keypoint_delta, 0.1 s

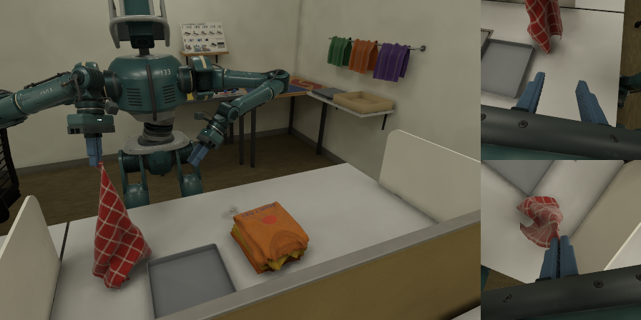R -378 348 670, 3 93 -35, -28 -33 -90, 2. L -163 456 879, -57 68 -46, -42 24 88, 46. Base. Camera 706, 0 46 89, 100 0 0

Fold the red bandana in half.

R499479528504497493507492485 L512512497481485511484489501 B500500500
